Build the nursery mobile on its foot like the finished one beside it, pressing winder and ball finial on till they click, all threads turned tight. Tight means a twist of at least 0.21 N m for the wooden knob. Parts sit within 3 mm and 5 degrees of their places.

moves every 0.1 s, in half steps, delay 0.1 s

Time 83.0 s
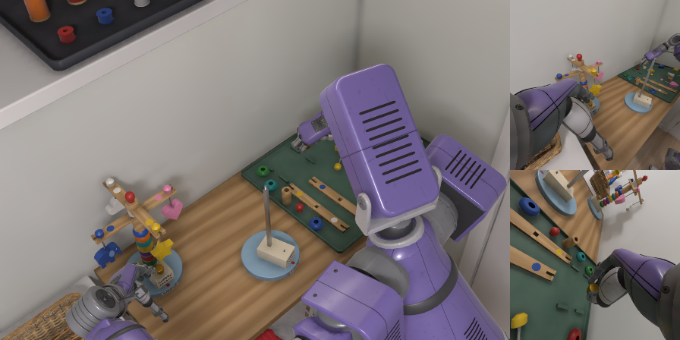C546 R518809566479588542410500456014t515531624i524559625m506562625r490543556e596801517 L432770421547587518535500406096t515512623i521394624m504394625r487393622e465745336

Re561440534
Re556436532
Re550432531
Re542430530
Re534428526
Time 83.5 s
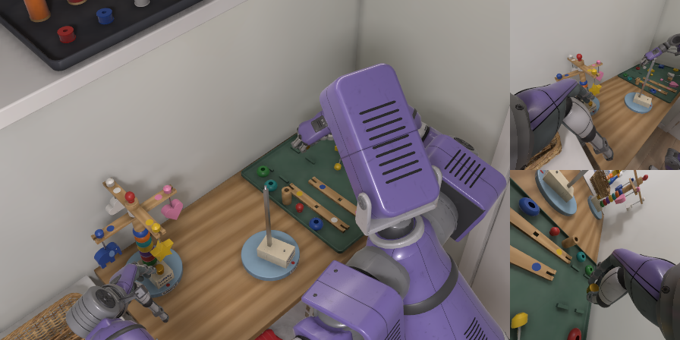C546 R518809566480588542410500456014t515531624i524559625m506562625r490543556e610787525 L432770421547587518535500406096t515512623i521394624m504394625r487393622e465745336

R500498500e527430523
Re520436520
Re515442515
Re510448513
Re506454511
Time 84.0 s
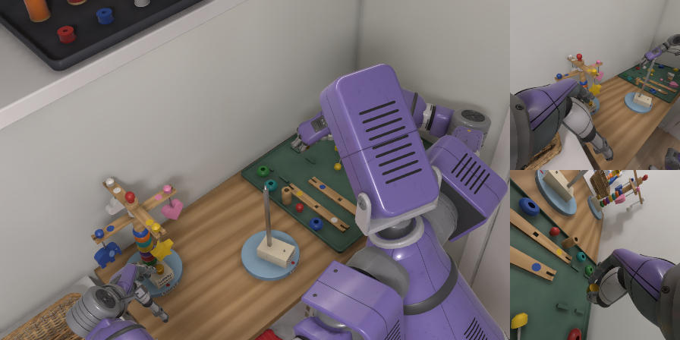C546 R518809566480588542410500456014t515531624i524559625m506562625r490543556e616769531 L432770421547587518535500406096t515512623i521394624m504394625r487393622e465745336

Re502460510
Re501466507
hold
hold
hold
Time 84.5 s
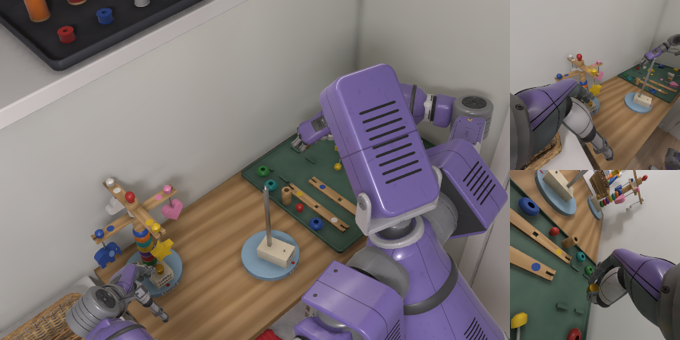C546 R518809566479588542410500456014t515531624i524559625m506562625r490543556e617760533 L432770421547587518535500406096t515512623i521394624m504394625r487393622e465745336

hold
R494496493488508497500
R487492485476514496500
R481490483469518495500
R481490483468518494500
R483490484468518494500
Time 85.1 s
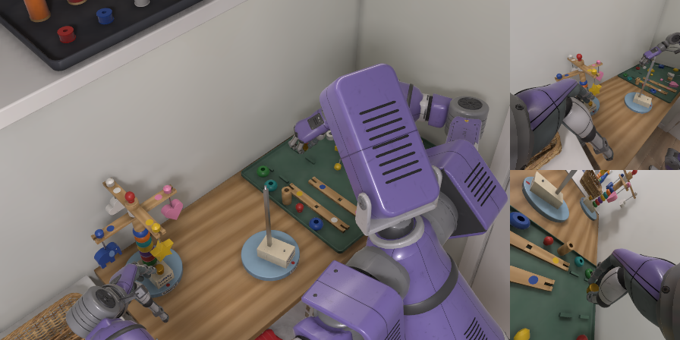C546 R517808564483593533408497462014t515531624i524559625m506562625r490543556e614762534 L432770421547587518535500406096t515512623i521394624m504394625r487393622e465745336

R483490484469518497500
R484490482469518497500
R483490484468518499500
R483492484470516500500
R483492484469516501500
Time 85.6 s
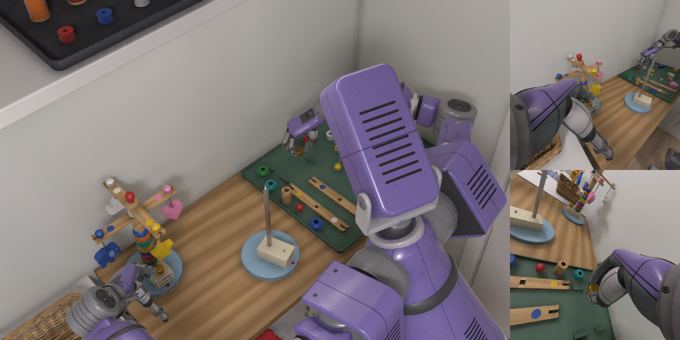C546 R512806558490599504402491481014t515531624i524559625m506562625r490543556e608764535 L432770421547587518535500406096t515512623i521394624m504394625r487393622e465745336

R483492484469516501500
R485494485469516501500
R486494483470516504500
R486494483470516504500
R485494485470516504500
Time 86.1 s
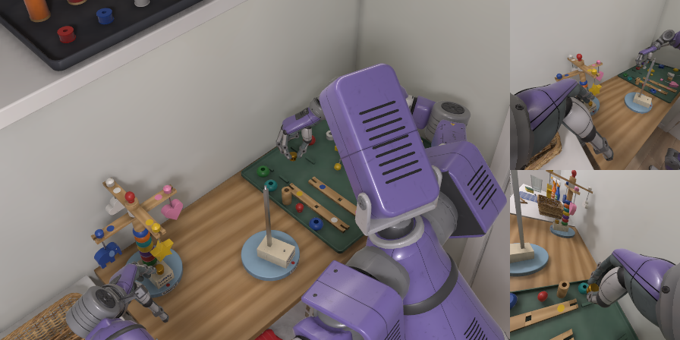C546 R507804552487597477401487499014t515531624i524559625m506562625r490543556e604767536 L432770421547587518535500406096t515512623i521394624m504394625r487393622e465745336

R483496484470516504500
R483498484472516505500e501502498
R484498482471516507500
R485496485473516507500
R484498482473516507500
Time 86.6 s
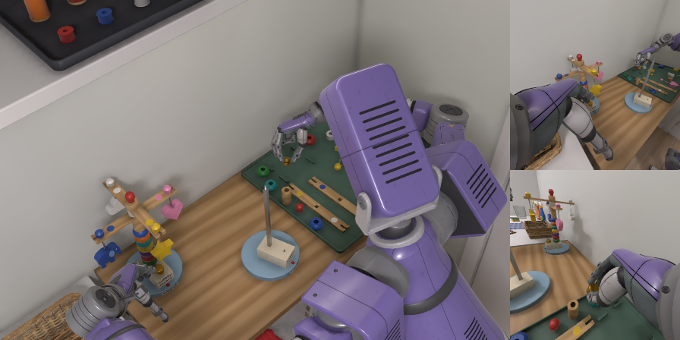C546 R503803547479588456402485516014t515531624i524559625m506562625r490543556e604768535 L432770421547587518535500406096t515512623i521394624m504394625r487393622e465745336

R484498482473516507500
R484500482473516507500
R481500483473518506500e507486503
R480502482473520506500e507468510
R479502484473520506500e504462511
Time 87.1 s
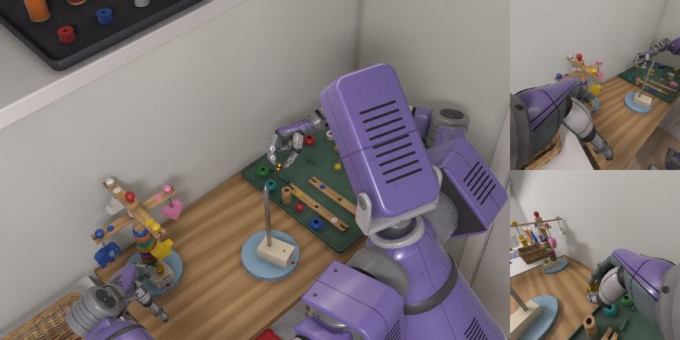C546 R498802542465571439408485536014t514531624i524559625m506562625r490543556e605769535 L432770421547587518535500406096t515512623i521394624m504394625r487393622e465745336

R480504482474522504500e500466509
R481504478475524502500e503462508
R482508472475526502500e501464507
R486512463480530500500e501460507
R492516455486532498500
